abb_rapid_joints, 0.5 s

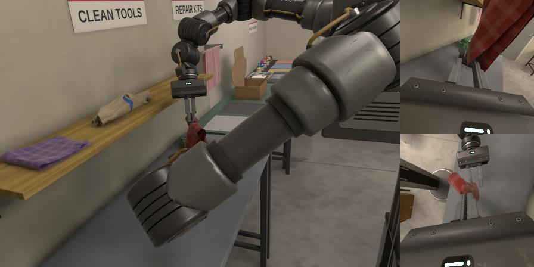R joints 105 18 -116 93 -44 30 -122, 518 -40 322, -20 42 -88, 90 43 0, 4. L joints 55 32 -112 89 30 11 -120, 525 15 177, 38 -92 -10, -92 -38 0, 25. Torso joints 942. Base. Camera 128 759 637, 38 -84 -38, -92 -38 -8
T_ROB_R: MoveAbsJ [105.2,17.7,-115.7,92.8,-44.3,30.4,-122.0], vmax, fine, tool0;
T_ROB_R: g_MoveTo 4.0;
T_ROB_L: MoveAbsJ [55.1,31.8,-112.2,89.3,30.3,10.7,-120.4], vmax, fine, tool0;
T_ROB_L: g_MoveTo 25.0;
Set_torso [942.1];
Set_base [0.0,0.0,0.0];

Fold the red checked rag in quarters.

T_ROB_R: g_MoveTo 6.4;
T_ROB_L: MoveAbsJ [55.1,31.8,-112.2,89.2,30.3,10.7,-120.4], vmax, fine, tool0;
T_ROB_L: g_MoveTo 15.0;
